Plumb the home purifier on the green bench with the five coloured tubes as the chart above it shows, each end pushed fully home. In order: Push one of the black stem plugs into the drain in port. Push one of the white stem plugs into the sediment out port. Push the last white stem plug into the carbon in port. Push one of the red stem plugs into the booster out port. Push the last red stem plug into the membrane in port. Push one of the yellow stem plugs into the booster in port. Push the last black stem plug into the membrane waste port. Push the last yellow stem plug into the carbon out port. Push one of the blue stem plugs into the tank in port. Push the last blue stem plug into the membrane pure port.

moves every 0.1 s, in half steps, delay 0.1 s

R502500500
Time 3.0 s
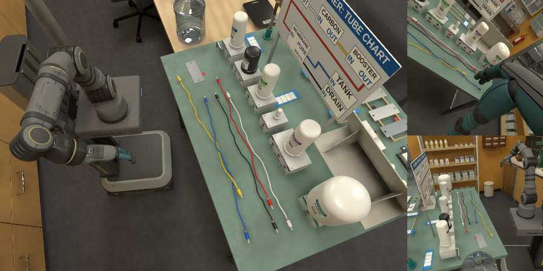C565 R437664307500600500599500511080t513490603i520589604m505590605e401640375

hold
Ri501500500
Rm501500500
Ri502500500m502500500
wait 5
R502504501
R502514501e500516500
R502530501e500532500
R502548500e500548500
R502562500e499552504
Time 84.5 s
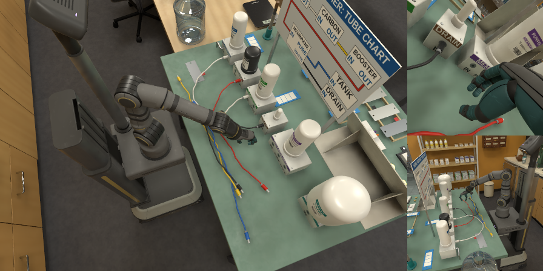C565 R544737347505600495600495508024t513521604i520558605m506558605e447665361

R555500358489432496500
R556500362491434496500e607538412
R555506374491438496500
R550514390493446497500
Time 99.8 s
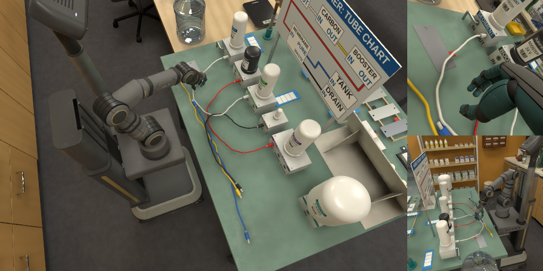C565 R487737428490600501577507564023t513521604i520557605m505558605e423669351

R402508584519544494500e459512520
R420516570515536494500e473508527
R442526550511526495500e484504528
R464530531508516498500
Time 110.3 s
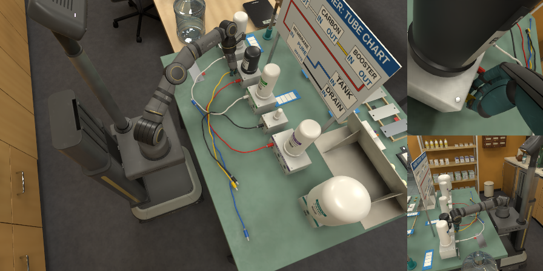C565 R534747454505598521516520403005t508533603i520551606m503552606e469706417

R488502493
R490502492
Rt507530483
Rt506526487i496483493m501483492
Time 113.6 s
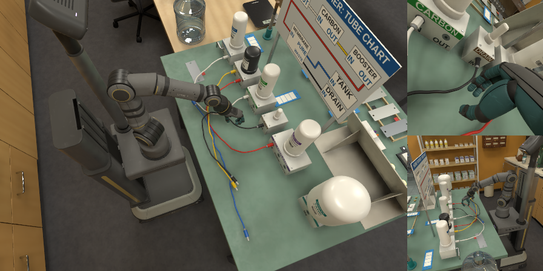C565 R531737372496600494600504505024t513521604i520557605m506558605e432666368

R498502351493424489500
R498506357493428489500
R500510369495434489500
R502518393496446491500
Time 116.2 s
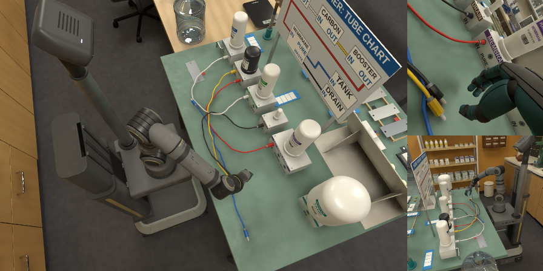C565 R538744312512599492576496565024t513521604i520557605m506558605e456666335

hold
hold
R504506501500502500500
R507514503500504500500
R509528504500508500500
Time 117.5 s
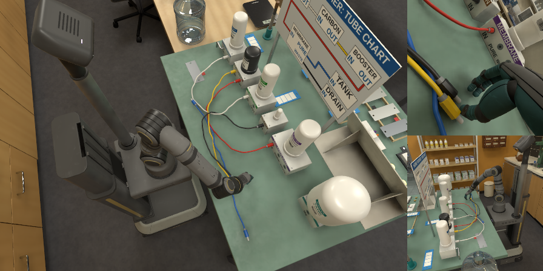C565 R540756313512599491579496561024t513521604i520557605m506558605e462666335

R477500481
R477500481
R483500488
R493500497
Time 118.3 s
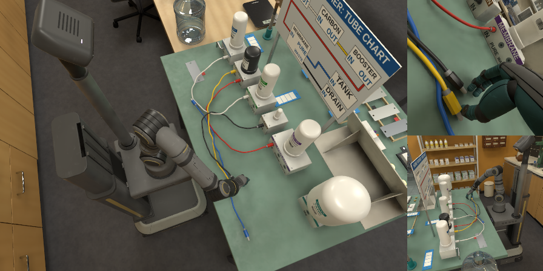C565 R537756312512599491579496561024t513521604i520557605m506558605e460666335

R483500533
R479500534
R479502532
R483502524
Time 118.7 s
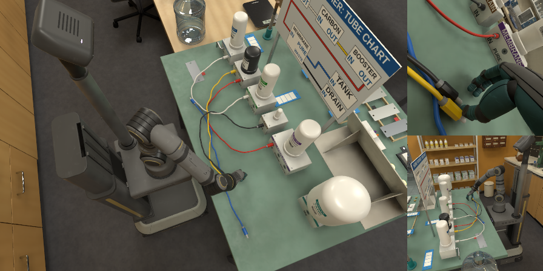C565 R533756317512599491580496560024t513521604i520557605m506558605e454665336

R490502517
hold
R499502504
hold
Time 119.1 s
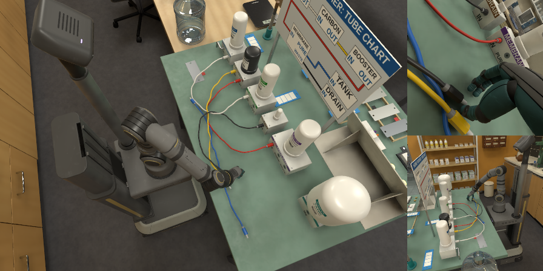C565 R532756319512599491579496561024t512521604i520557605m506558605e452665336

Rt502500501
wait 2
R503502503500496500500t503500500
R503500505500490500500t503500500
R505500513502482500500
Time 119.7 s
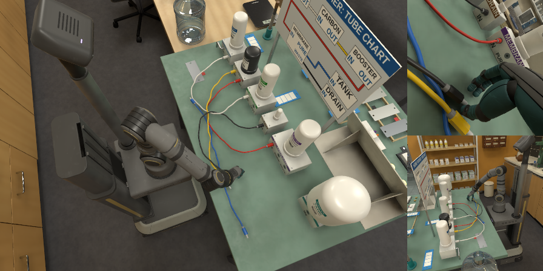C565 R532756319512599491579496561024t511521605i520557605m506558605e452665336

R506500519502472500500t503500500
R508500527500464500500
R511500528500458500500
R511500528500458500500t501501500
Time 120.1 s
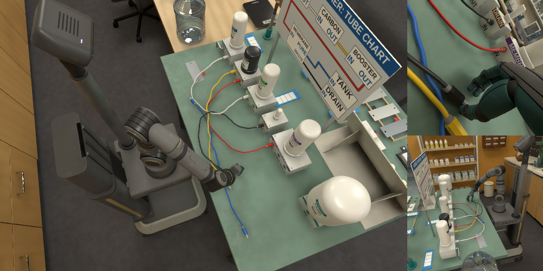C565 R533756323513599493568496574024t514520605i520557605m506558605e456665336

R510500524500462500500t500501500
R506500519500470500500t499501500
R505500513500480500500
R504500507t499500500
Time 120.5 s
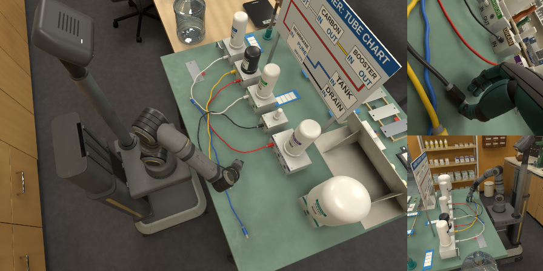C565 R534756327514599496551496586024t514521605i520557605m506558605e460666336

Rt499500500
hold
hold
hold
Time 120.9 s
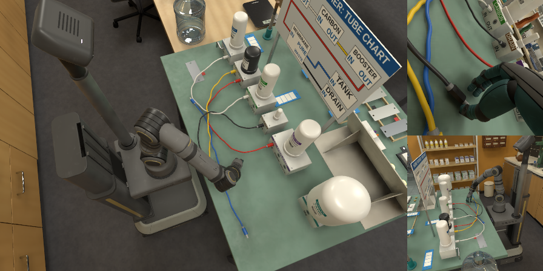C565 R534756328514599496548496587024t513521605i520557605m506558605e461666336

hold
R500502500
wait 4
R499500496500496500500
R496500491
R493500487500494500500
R491500488500494500500
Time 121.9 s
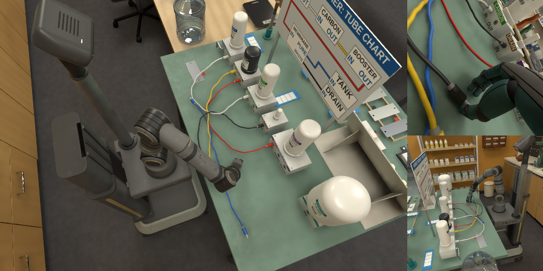C565 R534756327514599497547496588023t512521605i520557605m506558605e461666336

R488500494
R484502502
R478502509
R473502515t501499499
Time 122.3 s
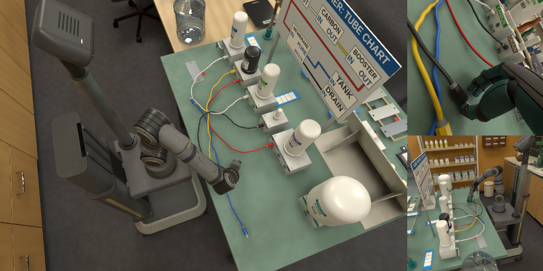C565 R531756326515599497545496589023t512522605i520557605m506558605e459666336

R476504514
R482504510t502499500
hold
Ri500501500
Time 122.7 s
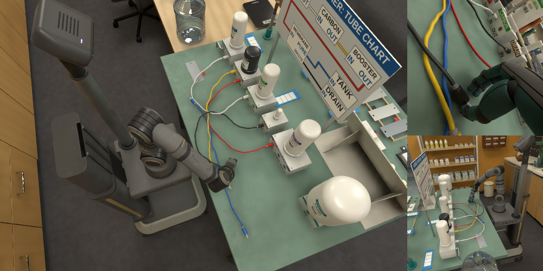C565 R528756328515599497545496589024t511521604i520557605m506558605e456665336

Rt502506499i500498500m500497499
Rt503512497i500495499m499494498
Rt503513497i500494499m499494498
Rt501508498
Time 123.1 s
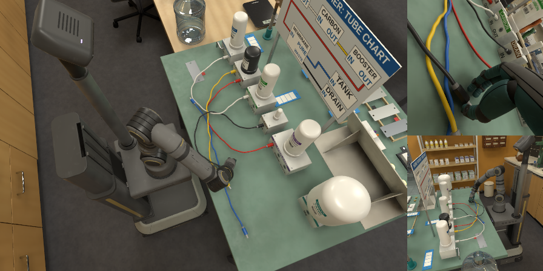C565 R527756328515599497545496589014t513528602i520555604m505554604e456665336

Rt499491503i501504501m500505502
Rt499487503i501506501
Rt500494502i500503501m501502501
R502500500t501502500i500499500m500497500
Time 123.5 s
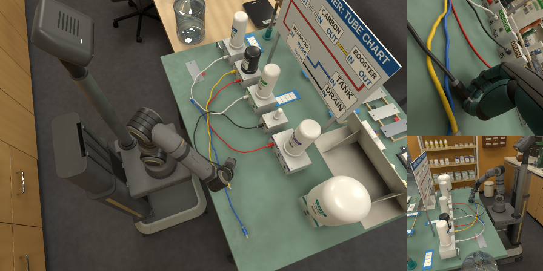C565 R527756328515599497545496589018t512526604i520556605m505557605e456665336

R502498500t501508498i499495499m500495498
Rt501509498m500495499
R504498499i499496499
R509500496t500502500i500499500m500499500
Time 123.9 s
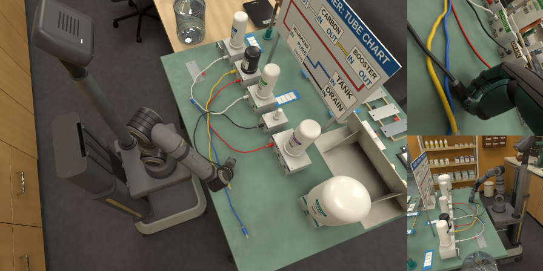C565 R527756328515599497545496589007t513532602i519553604m505551604e455665336

R519500492t500498501
R534500486t500497501m500501501
R547500483t500498501
R561500478
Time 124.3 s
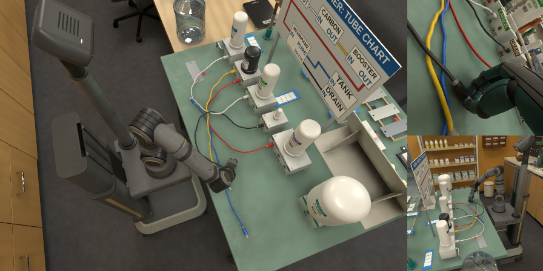C565 R531756327514599497545496589009t513530603i519552604m505551604e460666336

R566500474t500502500m500499500
R562500475t500498501i501502501m500500501
R545500481t499502501i501499501m500496501
R524500490i500498501
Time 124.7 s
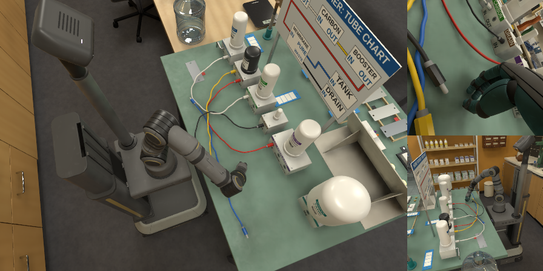C565 R541756323514599497545496589010t513530604i520553605m505551605e471668335

Rt500504500i500496500m500495499
Rt500505500i500495500m500494499
Ri500495500m500495500
R496498501500502500500t500492500i500504500m500508500
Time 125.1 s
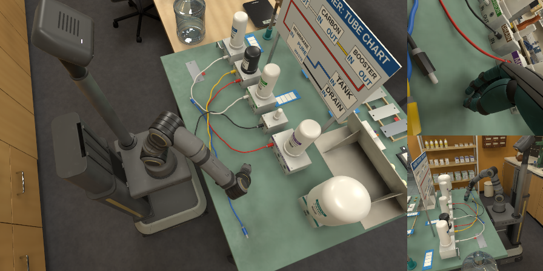C565 R543756322514599497545496589000t513534605i520549605m505545605e471669335

R490498500500504500500t500486500i500511500m500514500
R478496501500510500500i500512500
R464496502500518500500i500506500
R451498503500524502500t500497500m500502500
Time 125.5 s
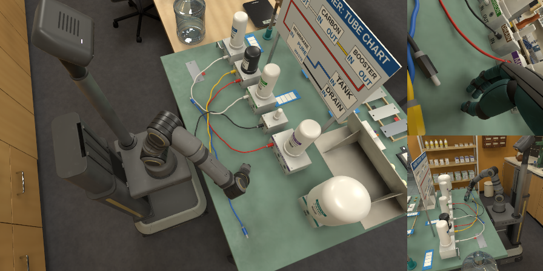C565 R541755322515599496548496588022t513523605i520558605m505557605e467668335

R443498503500528502500i500499500
R447500502500524502500
R460500503500518500500
R472500504500512500500
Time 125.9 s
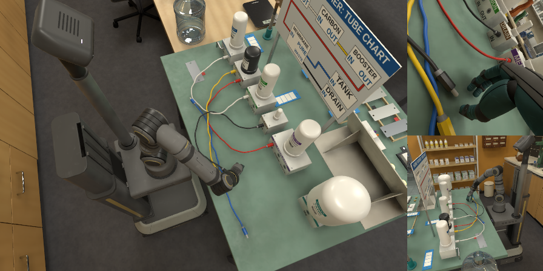C565 R532755323513599495560496580024t513521605i520558605m505558605e456665336

R481500508
R480500513
R478500519
R474500522
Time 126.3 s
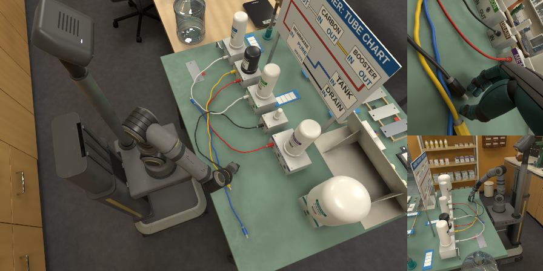C565 R528755324513599494564496577024t513521605i520558605m505558605e450665336

R474500522
R480502519
R485502514
R492502508
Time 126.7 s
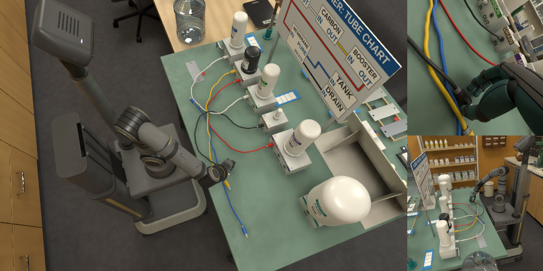C565 R523755327514599494563496577024t512521605i520558605m505558605e445665337

hold
R499502502
Rt503500500
hold
hold
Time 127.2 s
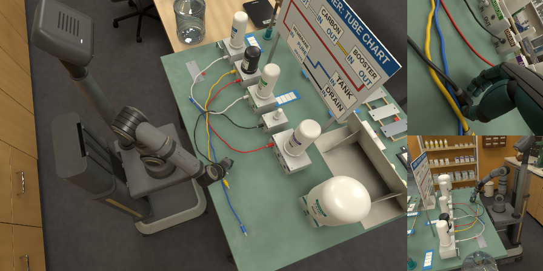C565 R522755328513599494563496577024t511521604i520558605m505558605e444666337

Rt504501500
hold
Ri500499500
Rt502502500
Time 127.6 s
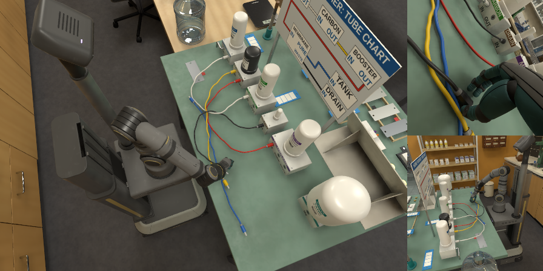C565 R522755328513599494563496577024t511521604i520557605m505558605e444666337

R499504502t502507499i499497499m500497499
Rt501503500i500497500m500497500
Rt501505500i500496500m500496500
R500500500i500497500m500496500
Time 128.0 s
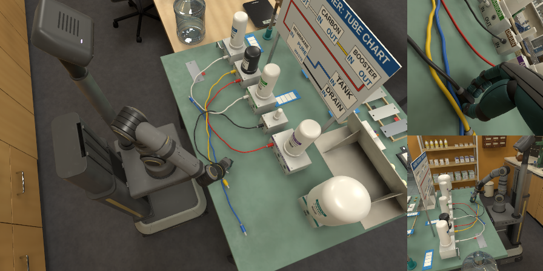C565 R522756329513599494563496577017t512524604i520554605m505555605e444666337

Rt501504500i500495500m500496500
Rt501504500m500496500
Rt501499500i500496500m500498500
Rt501504499i500498499
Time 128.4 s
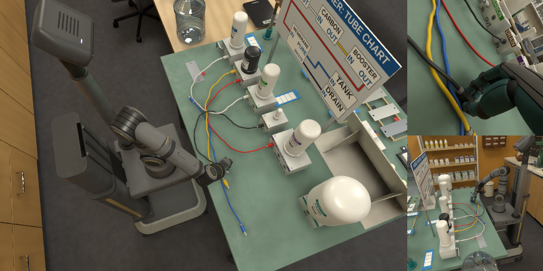C565 R522756329513599494563496577012t512526605i520551606m505551605e444666337

Rt502511497i499495498m500496498
Rt502520494i498492497m500492497
Rt502520493i498491497m499491496
hold
